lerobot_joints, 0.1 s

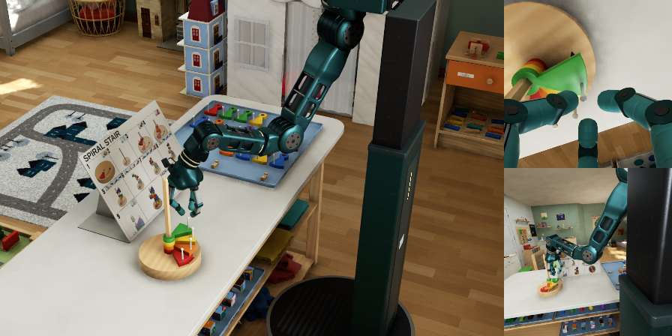R joints -57 26 87 -12 -77 -162, 361 406 147, -4 -2 -100, -78 -62 4, 21, tips 0 -19 152, 16 10 152, -16 10 153. Torso joints 705. Base. Camera -529 1862 1327, 37 -77 -52, -90 -43 1
{"j1.pos": -57.5, "j2.pos": 25.8, "j3.pos": 87.1, "j4.pos": -11.5, "j5.pos": -76.9, "j6.pos": -161.9, "grip.pos": 14, "thumb_x.pos": 0.0, "thumb_y.pos": -18.9, "thumb_z.pos": 152.3, "index_x.pos": 16.5, "index_y.pos": 9.5, "index_z.pos": 152.5, "middle_x.pos": -16.5, "middle_y.pos": 9.5, "middle_z.pos": 152.6, "t1.pos": 704.5, "forward.pos": 0.0, "left.pos": 0.0, "turn_left.pos": 0.0}

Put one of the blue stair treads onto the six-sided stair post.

{"j1.pos": -57.2, "j2.pos": 24.8, "j3.pos": 94.1, "j4.pos": -11.1, "j5.pos": -83.0, "j6.pos": -163.4, "grip.pos": 15, "thumb_x.pos": 0.0, "thumb_y.pos": -18.2, "thumb_z.pos": 152.3, "index_x.pos": 17.2, "index_y.pos": 9.8, "index_z.pos": 152.1, "middle_x.pos": -16.4, "middle_y.pos": 9.4, "middle_z.pos": 152.6, "t1.pos": 704.5, "forward.pos": 0.0, "left.pos": 0.0, "turn_left.pos": 0.0}
